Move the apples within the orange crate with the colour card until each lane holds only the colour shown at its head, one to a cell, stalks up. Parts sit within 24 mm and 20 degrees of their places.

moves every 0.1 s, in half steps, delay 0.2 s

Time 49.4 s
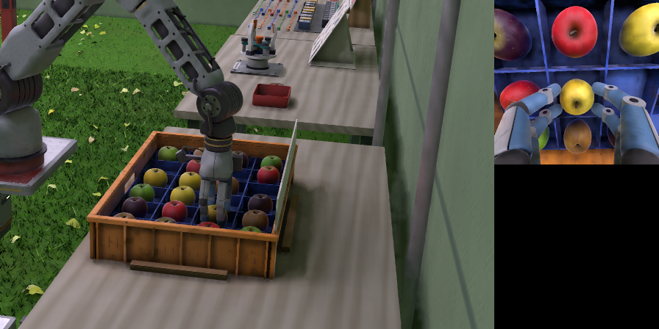C521 R493683652500600500512500599044t518470647i518530647m482530647r482469647e429559685

Rt500506498i500489497m500490497r500510498
Rt500513496i500477494m500480493r500520494
Rt500520494i500472491m500473490r500529490
Rm500475491
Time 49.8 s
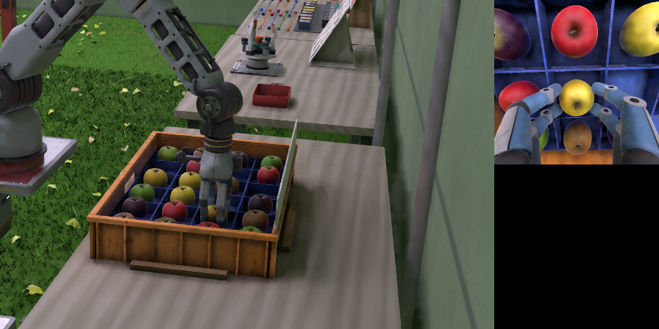C521 R493683652500600500512500599041t518471646i518529646m482527647r482470647e429559685

Rt500519494
R500498500t500515495i500479494m500480493r500522493
R500486500t500512497i500482496m500483495r500519495
R503468502
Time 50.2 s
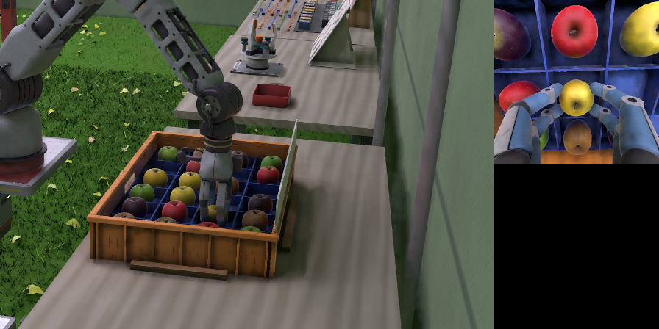C521 R493683652500600500512500599039t519473646i518527646m482526646r482472646e429559685

R514446518i500482495
R526436538t500514496i500480494m500482494r500520494
R540444559t500516495i500477493m500479493r500523493
R552460576t500517494i500475491m500476491r500526491
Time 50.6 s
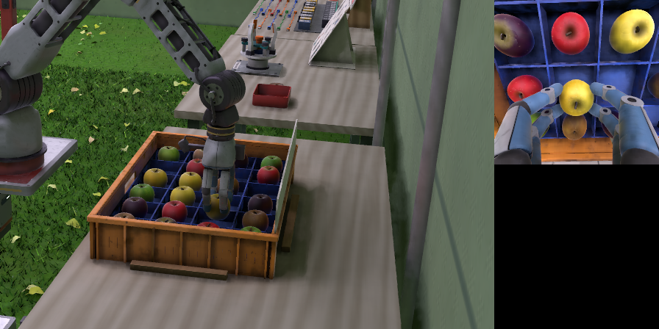C521 R495673656500600500512500599039t519473646i518528646m482526646r482472646e427555689

R558480585t499518494i500473491m500475491r500527491
R558492588
R558504588
R559512587
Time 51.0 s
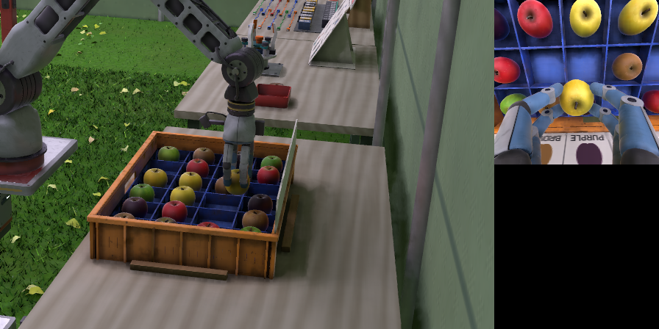C521 R507668673500600500512500599038t519473646i518527646m482526646r482472646e431556698

R556532581
R548548572
R533556549
R517554524
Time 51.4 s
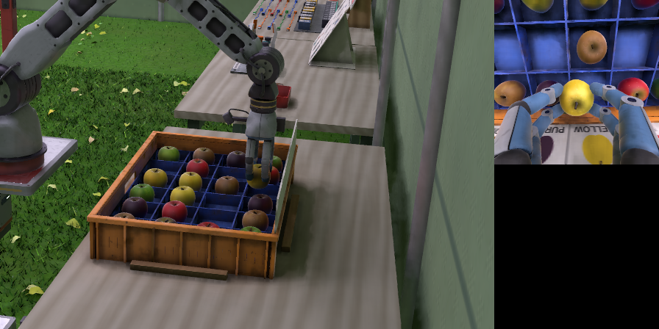C521 R518674691499600499512501599038t518473646i518527646m482526646r482472646e440562705

R507542508
R500524503
R500510500
hold
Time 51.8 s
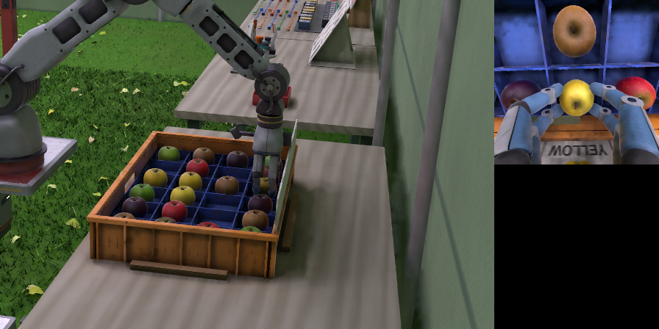C521 R521683694500600500512500599038t518473646i518527646m482526646r482472646e444567706

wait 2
R498502499t500509497i500486496m500487496r500514496
Rt500499500i500499500m500499500r500501500
R500504500i500501500m500501500r500499500
R500502500
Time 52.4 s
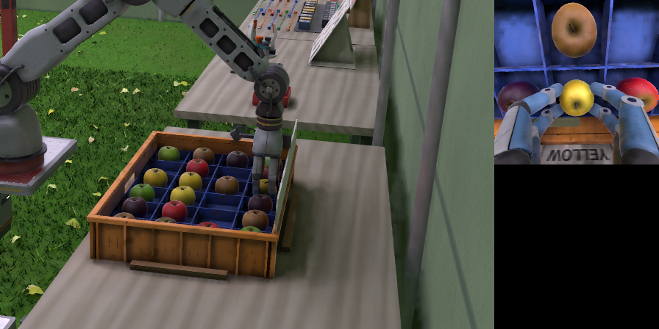C521 R521683694500600500512500599040t519472646i518528646m482527646r482471646e444567706

R499496502t500499500m500500499r500499500
R497488500i500501500m500501500
R494466501t500495500i500504500m500505500r500496500
R489448501t500491500i500509500m500510500r500492500
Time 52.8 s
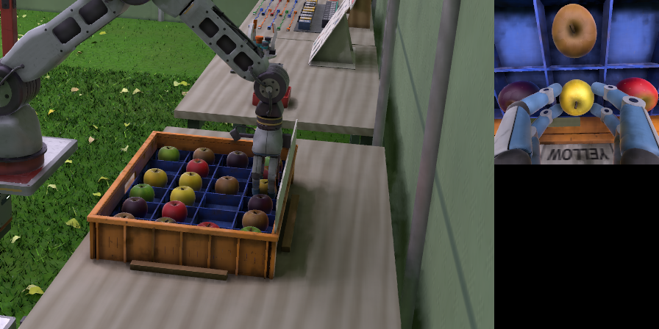C521 R521682694500600500512500599044t519470646i518530647m482528646r482469647e444567706

R469448504m500510500r500492500
R449464506
R435476508m500503500
R433488508
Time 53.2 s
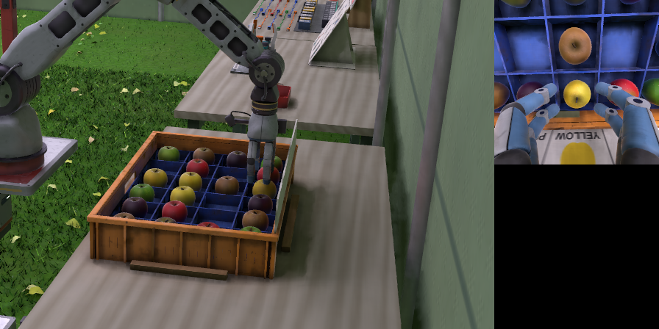C521 R514673695500600500512500599060t519462646i518538647m482538646r482462647e436559707

R433496508
R438504508
R461510505
R486514502
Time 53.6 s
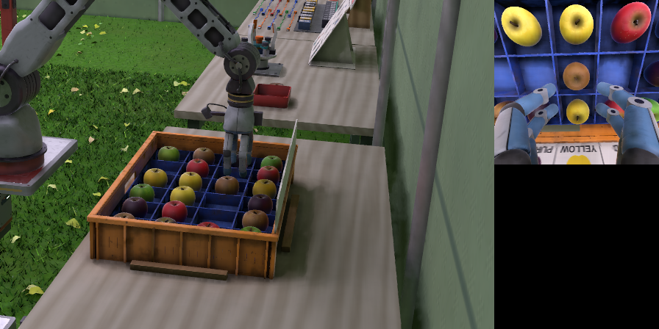C521 R500671697500600500512500599061t519461646i518539647m482539646r482461647e427551709

R499510502
hold
hold
hold
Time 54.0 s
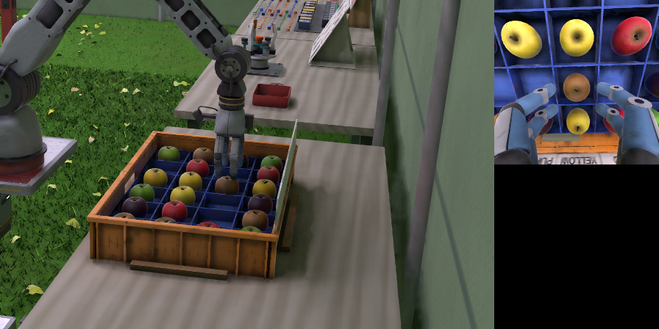C521 R498673697500600500512500599061t519461646i518539647m482539646r482461646e427551709

R500520500t500503500i500497500m500497500r500503500
R501538498t500505500i500495500m500495500r500505500
R501542498
R500534500t500505500i500495500m500495500r500505500
R499526502t500505500i500495500m500495500r500505500
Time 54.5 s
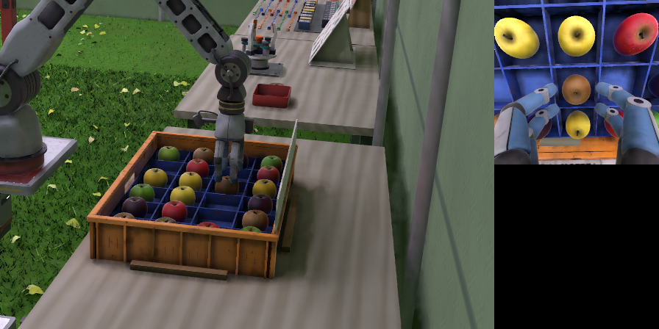C521 R499678697500600500512500599055t519465646i518536647m482536646r482464647e430553708

R499516502t500505500i500495500m500495500r500505500
R500506500t500505500i500495500m500495500r500505500
Rt499500500i500495500m500495500r500505500
Rt500499500i500499500m500499500r500505500
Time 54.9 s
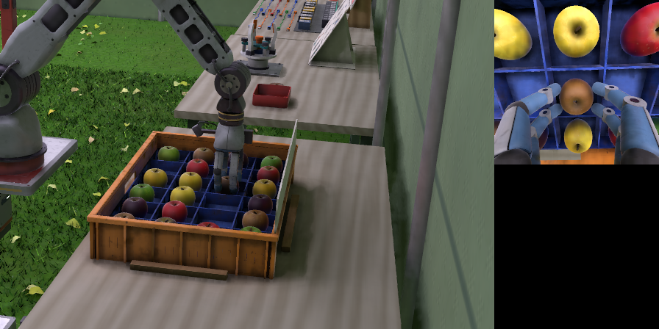C521 R498683697500600500512500599044t519470646i518530647m482530647r482470647e432555708

Rt500501500i500498500m500499500r500501500
Rt500510498i500489497m500489497r500511497
Rt500516496i500478493m500478493r500521493
Rt500519494i500472490m500472490r500528490
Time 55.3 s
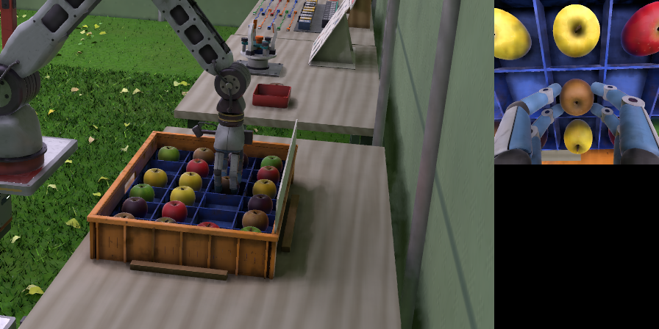C521 R499683697500600500512500599042t518471646i518529647m482529647r482472647e432555708

Rm500474491r500526491
R500498500
R500484500
R499468494500504500500
R497452475501520498500
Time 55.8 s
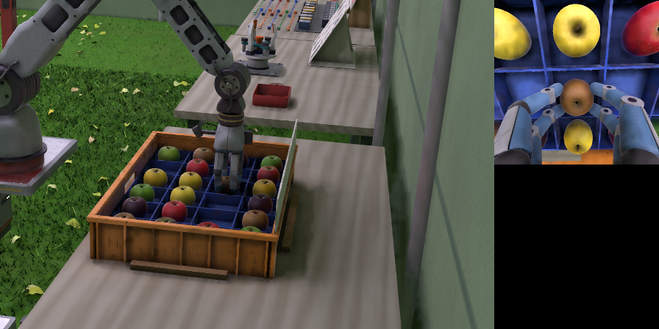C521 R498683697500600500512500599038t519473646i518527646m482527646r482474646e431554708

R494446449500538500500
R491456430500560500500
R489472420502576501500
R488486415502582501500
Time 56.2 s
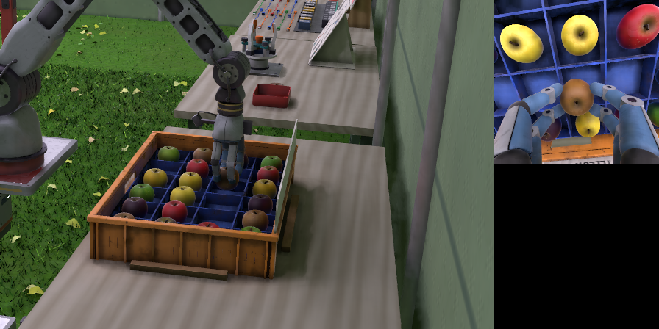C521 R498673690500600500531500595038t519473646i518527646m482527646r482474646e426551704

R489494413500582500500
R488502412500582500500
R486510413500584500500
R488524417500584500500
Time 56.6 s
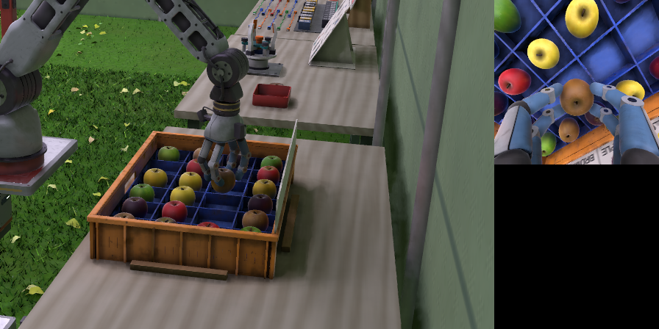C521 R495670672500600500580500560038t519473646i518527646m482527646r482474646e424551696

R491534424500580500500
R492544445500566500500
R495548468499550502500
R498538486499528502500
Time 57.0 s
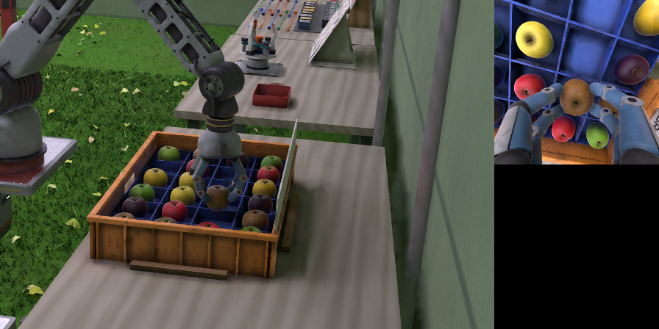C521 R493675656500600501599500511038t519473646i518527646m482527646r482474646e426555689

R500524497
hold
R502502501
R500500500498500499500
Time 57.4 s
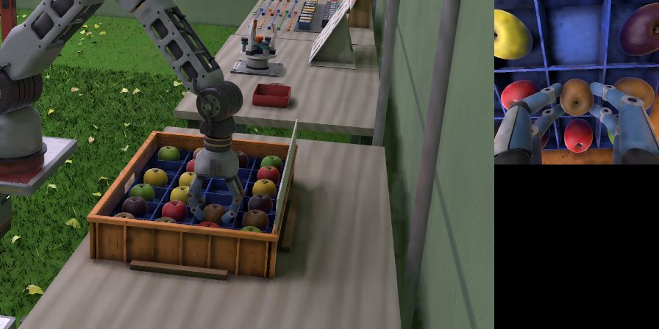C521 R492683652499600500599501487038t519473646i518527646m482527646r482474646e429559685

hold
hold
R500502500t500514496i500480494m500481494r500519494
Rt500505499i500493499m500493499r500507499
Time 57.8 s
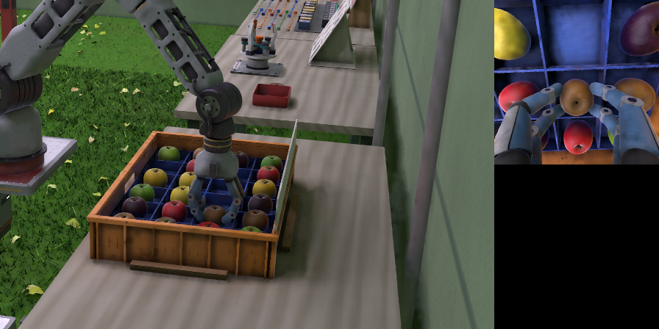C521 R492683652500600500599500487038t519473646i518527646m482527646r482474646e429559685

Rt500499500i500501500m500501500r500499500
hold
R500498500t500499500
R500488500i500500499m500500499r500499500
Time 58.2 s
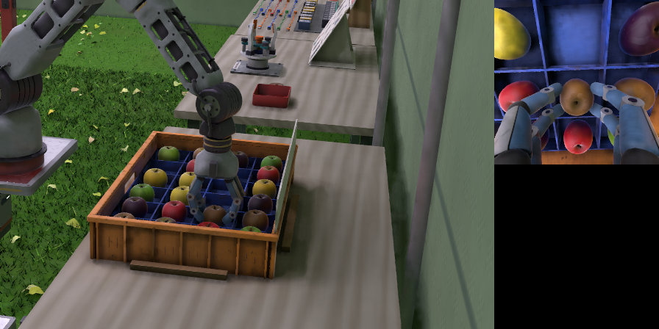C521 R492683652500600500599500487042t519471646i518529646m482529646r482472646e429559685

R501466496t500497500i500502500m500502500r500498500
R498446486t500493500i500507500m500507500r500492500
R495450468t499490500i500509501m500510501r500489500
R494464449t499493500r500492500
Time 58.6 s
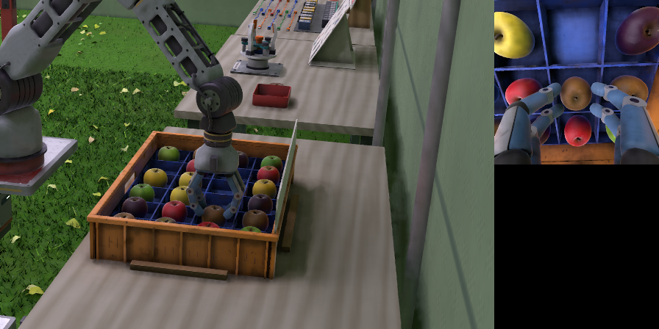C521 R492677651500600500599500487048t519468646i518532646m482531646r482469646e426556686

R492480438i500504500
R492488435
R492498433r500499500
R491504437
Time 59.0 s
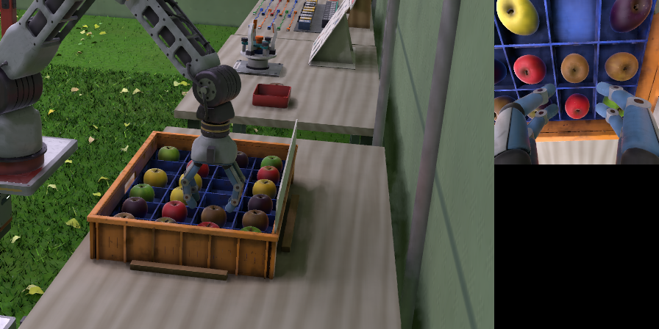C521 R491671639500600500599500487062t518461646i518539647m482539647r482462646e424557681

R495512461
R498514486
R500510500500500500500
hold
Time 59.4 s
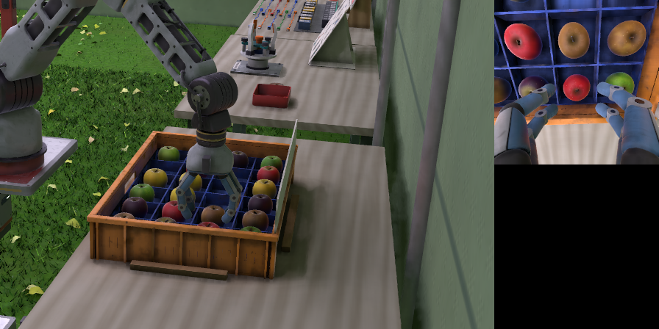C521 R490672630500600500599500487062t518461646i518539647m482539647r482461646e424559676

hold
R500520500t500502500i500498500m500498500r500502500
R500538500t500505500i500495500m500495500r500505500
R500542500
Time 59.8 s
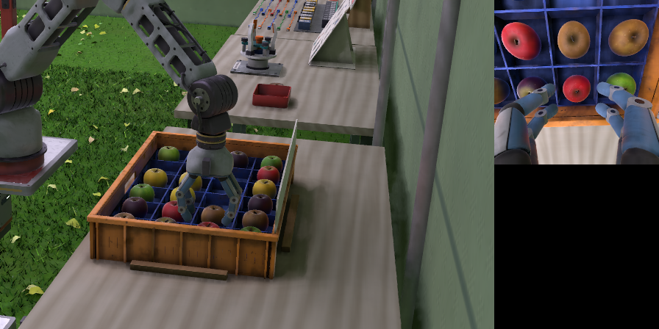C521 R489674630500600500599500487062t518461646i518539647m482539647r482461646e425560676

R500532500t500505500i500495500m500495500r500505500
R500526500t500505500i500495500m500495500r500505500
R500516500t500505500i500495500m500495500r500505500
R500506500t500505500i500495500m500495500r500505500
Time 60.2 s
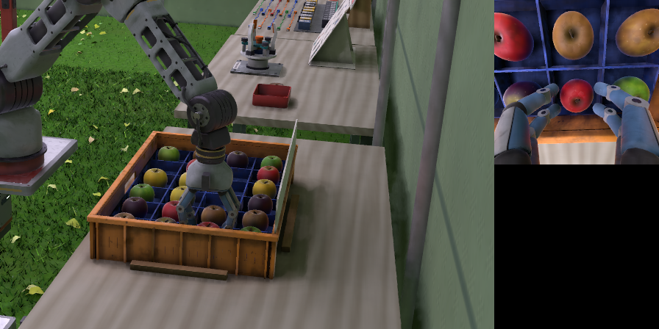C521 R489682630500600500599500487050t518467646i518533647m482533647r482467646e428564674

Rt500505500i500495500m500494500r500505500
Rt501500500i500501500m500494500r500500501
Rt500506499i500490498m500490498r500509498
Rt500513496i500480494m500481494r500520494
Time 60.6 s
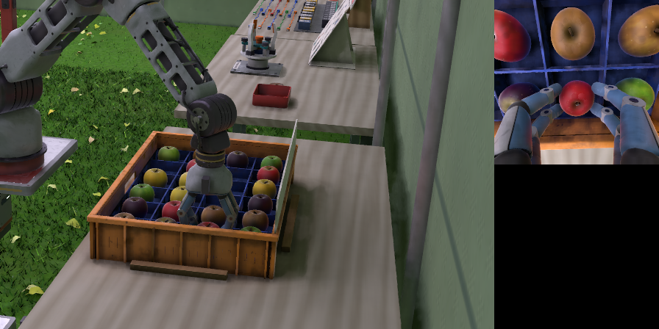C521 R489683630500600500599500487044t518471647i518531647m482529647r482470647e428564674

Rt500520494i500472491m500474490r500528490
hold
hold
R500484500t499513496i500479494m500480494r500521494
R500466503t499511497i500482495m500483495r500518495
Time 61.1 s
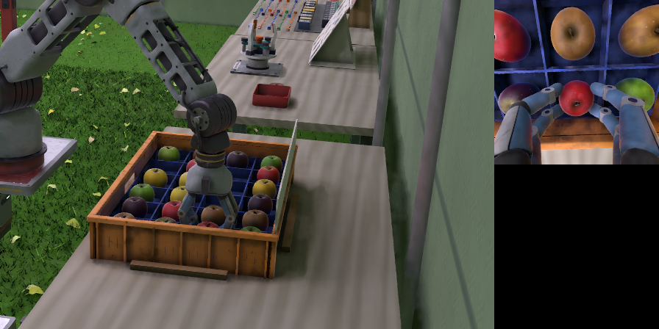C521 R489683630500600500599500487039t519473646i518528646m482526646r482473646e428564674

R504442518
R506430538
R508434562t500514496i500480494m500480494r500521494
R510450581t500516495i500477493m500478492r500523492
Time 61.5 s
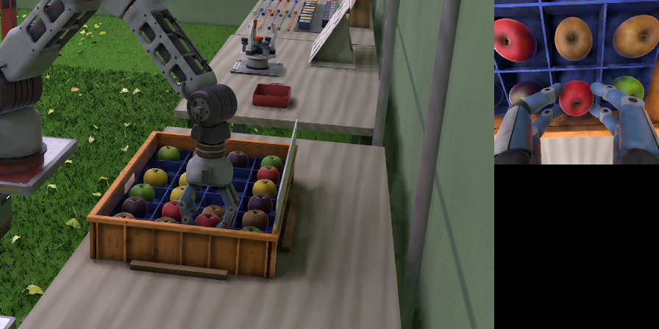C521 R490675633500600500599500487040t519473646i518528646m482527646r482472646e424558678

R514470597t500518494i500474491m500475491r500526491
R514486602
R514498602t499517494
R514498602
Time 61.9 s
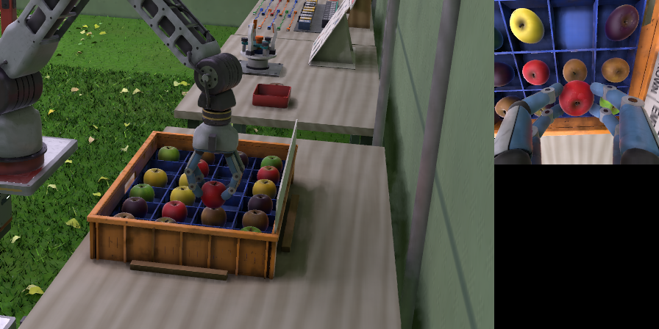C521 R492666648500600500599500487039t519473646i518528646m482526646r482473646e422553687

R513500604
R513500604
R514500602
R514500602
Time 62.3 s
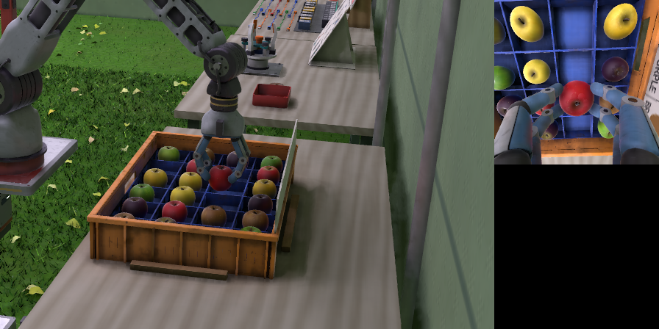C521 R495665673500600499599500487039t519473646i518528646m482526646r482473646e422549700

R514498602
R513500604
R513508601
R512522598
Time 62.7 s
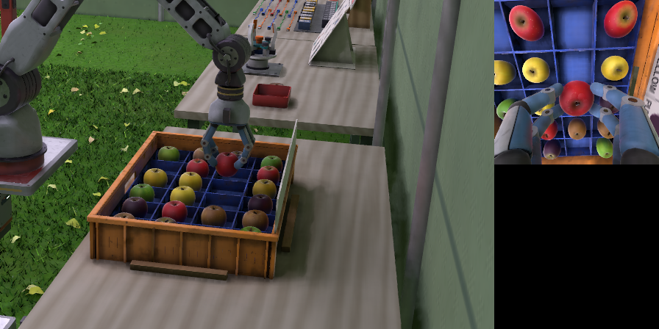C521 R498665695500600499599500487039t519473646i518528646m482526646r482473646e423548709

R512542588
R509560576
R506566548
R503558522
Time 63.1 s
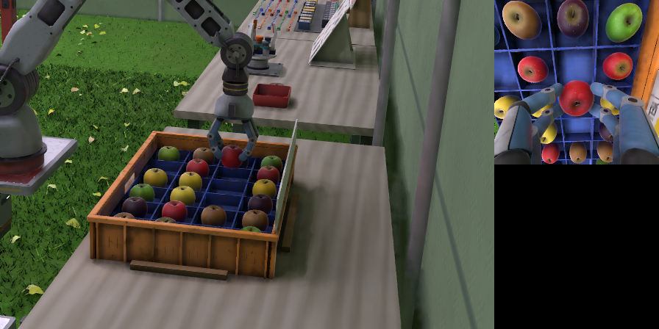C521 R501672714500600499599500487039t519473646i518528646m482526646r482473646e428551718

R502540507
R500524503
R498510499
hold
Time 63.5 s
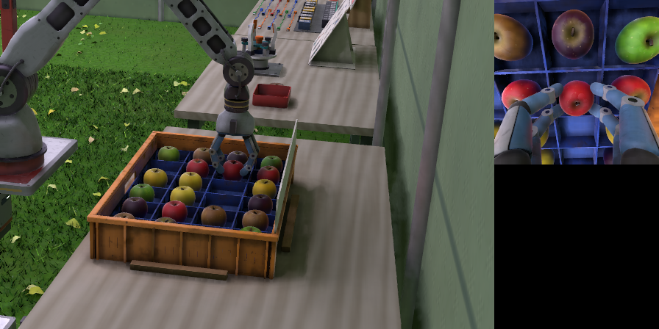C521 R501682719500600500599500487039t519473646i518528646m482526646r482473646e433555719

R500500500
hold
R500502500t500513496i501480494m501481494r501520494
Rt500504499i500493499m500493499r500507499
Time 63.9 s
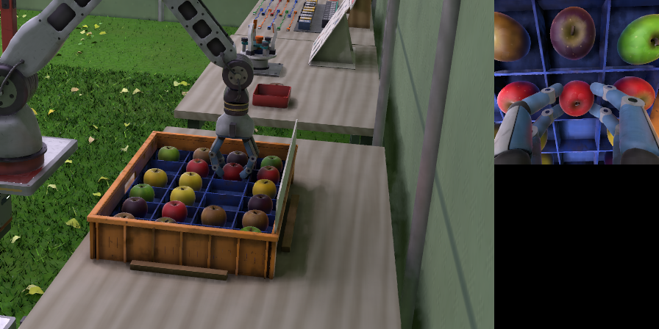C521 R501683719500600500599500487039t519473646i518528646m482526646r482473646e433555719

R500504500t500499500i500501500m500501500r500499500
hold
R500502500
R500498500t500499500i500501500m500501500r500499500
R500488500t500497500i500502500m500503500r500498500
R501466506t500493500i500507500m500508500r500493500
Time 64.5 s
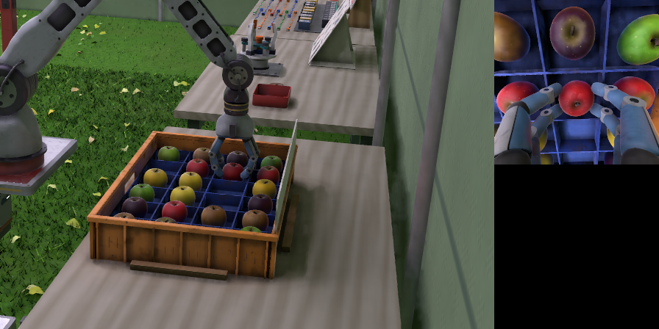C521 R501683719500600500599500487043t519471646i518530646m482528646r482471646e433556719

R500446513t499490500i500509500m500511500r500490500
R503448532t499493500i500507500m500508500r500493500
R508464552i500503500m500504500
R510478566
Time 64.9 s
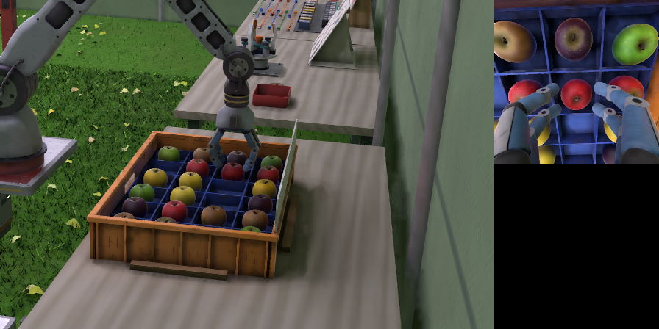C521 R501675721500600500599500487059t518463646i518537646m482537647r482463646e429552720

R508488567
R508498567
R508506562
R505510539
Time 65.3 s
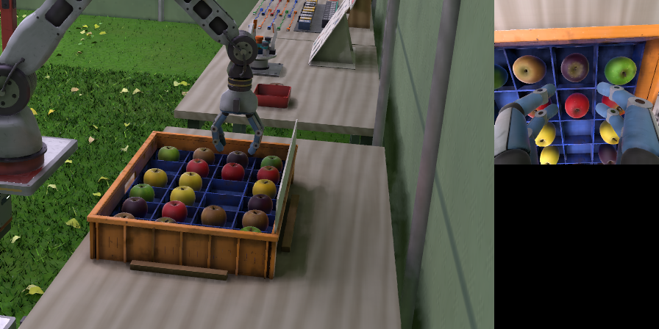C521 R503671735500600499599500487062t518461646i518539646m482539647r482461646e429552727

R502512514
R500510500
hold
hold
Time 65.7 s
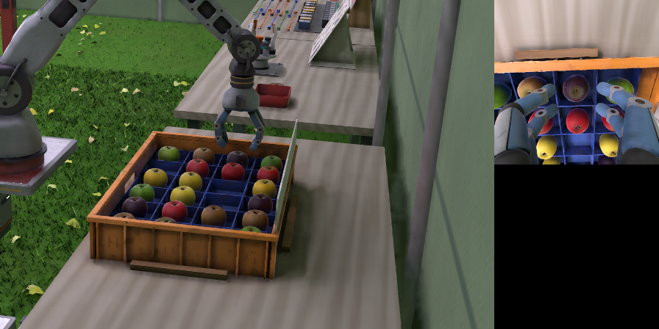C521 R504673741500600499599500487062t518461646i518539646m482539647r482461646e430554730

hold
R498518499t500503500i500497500m500497500r500503500
R498536499t500505500i500495500m500495500r500505500
R500542500m500495500
